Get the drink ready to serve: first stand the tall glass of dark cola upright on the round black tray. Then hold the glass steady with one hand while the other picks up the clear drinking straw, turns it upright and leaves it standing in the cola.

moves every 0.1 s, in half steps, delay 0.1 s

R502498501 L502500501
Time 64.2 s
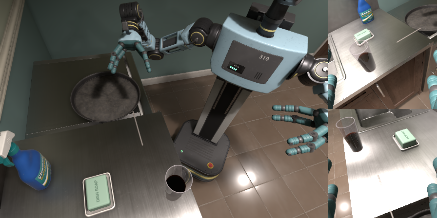C552 R476614381506545411401514500112t519434631i519566631m481566631r481434631e500652464 L585600315409540510521523595112t519566631i519434631m481434631r481566631e689627331

R499512513502502501500 L489508496502496501500
R492530529508506500500 L469522491505492505500
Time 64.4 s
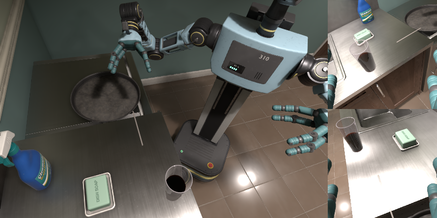C552 R476615381506546411401514500112t519434631i519566631m481566631r481434631e500652465 L584600314409540510521523595112t519566631i519434631m481434631r481566631e689627331

R483556551515510501500 L440542481508486508500
R478578571519514502500 L415558473511478512500
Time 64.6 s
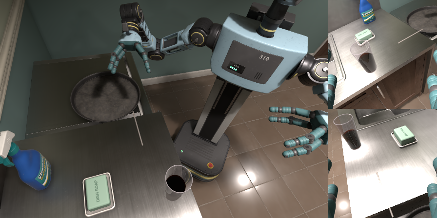C552 R475618384504548412401513503112t519434631i519566631m481566631r481434631e503654466 L581602313408538508517521596112t519566631i519434631m481434631r481566631e687629330

R473594585523518503500 L398570469513474513500
R470602591526520504500 L391576466516472515500
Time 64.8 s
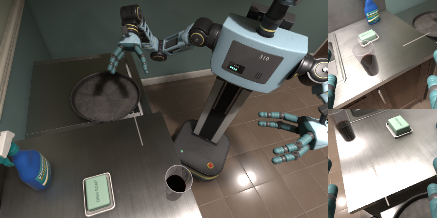C552 R473626391500553415401512508112t519434631i519566631m481566631r481434631e508657468 L573608310406535503510518598112t519566631i519434631m481434631r481566631e684632329

R471606593528520504500 L387580465516470515500
R471606595530520503500 L387580465516470515500
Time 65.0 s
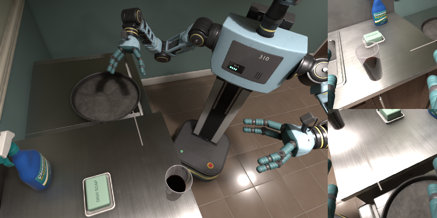C552 R470634398494558419402511514112t519434631i519566631m481566631r481434631e514660471 L563614307405531498502514599112t519566631i519434631m481434631r481566631e678636329

R471608595530520503500 L385580466516470515500
R469608596530520503500 L387580465514470517500
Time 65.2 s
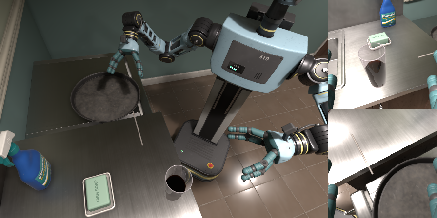C552 R467643405490564424402508520112t519434631i519566631m481566631r481434631e520662474 L554620303404528491494509599112t519566631i519434631m481434631r481566631e672640328

R469608596529520501500 L396574469514472515500
R471606595527520502500 L412564474511476514500
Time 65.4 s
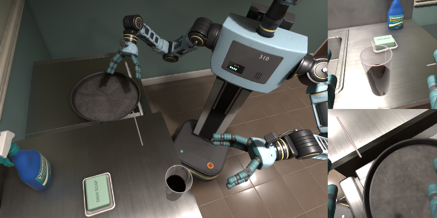C552 R464652413485570430404506526112t519434631i519566631m481566631r481434631e526663476 L545627300404524485486505599112t519566631i519434631m481434631r481566631e665644329

R473596587525520502500 L436544482508482508500
R479582575521516503500 L465526490
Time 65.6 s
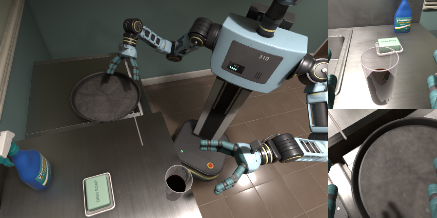C552 R462660420481574436405504532112t519434631i519566631m481566631r481434631e531663479 L539631298404522480480501598112t519566631i519434631m481434631r481566631e659647330

R486558553517512502500
R495532530
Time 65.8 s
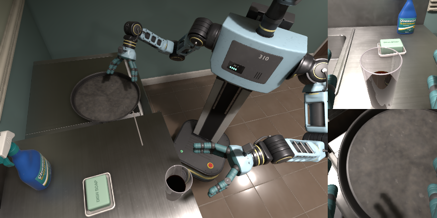C552 R460666426478577440407501536112t519434631i519566631m481566631r481434631e534663480 L537632297405521479478500598112t519566631i519434631m481434631r481566631e658648330

hold
hold
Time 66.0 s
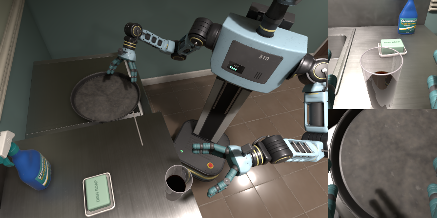C552 R460668427478578442407500537112t519434631i519566631m481566631r481434631e535663480 L537632297405521478478500598112t519566631i519434631m481434631r481566631e657649331

hold
hold
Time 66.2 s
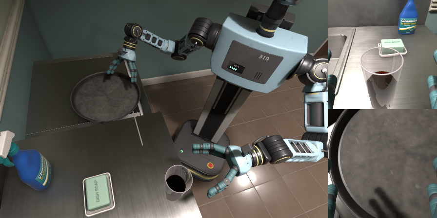C552 R460668427477579443407500537112t519434631i519566631m481566631r481434631e535663480 L537632297405521478478500598112t519566631i519434631m481434631r481566631e657649331

L502498501
R502498501
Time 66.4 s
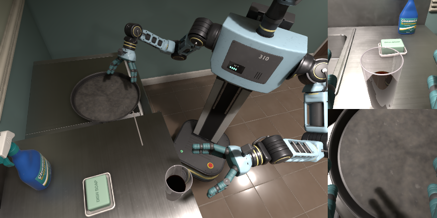C552 R460668427477579443407500537112t519434631i519566631m481566631r481434631e535663480 L537632297405521478478500598112t519566631i519434631m481434631r481566631e657649331

hold
R504496501 L505496503
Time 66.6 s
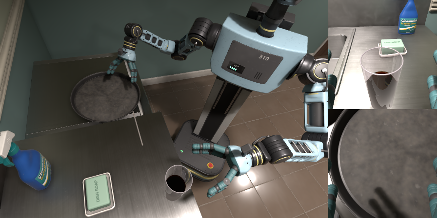C552 R460668427477579443407500537112t519434631i519566631m481566631r481434631e535663480 L537632297405521478478500598112t519566631i519434631m481434631r481566631e657649331

hold
hold
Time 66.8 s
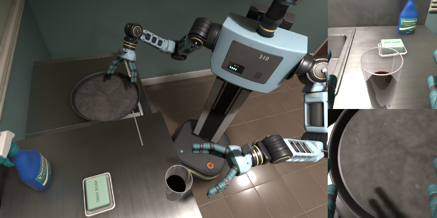C552 R460668427477579443407500537112t519434631i519566631m481566631r481434631e535663481 L537632297405521478478500598112t519566631i519434631m481434631r481566631e657649331

hold
hold
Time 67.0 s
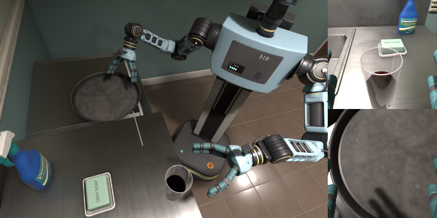C552 R460668427477579443407500537112t519434631i519566631m481566631r481434631e535663481 L537632298405521478478500598112t519566631i519434631m481434631r481566631e657649331

R499520494e504508491 L491518498t500495500i500505500m500505500r500495500
R497540486e511512485 L478536495
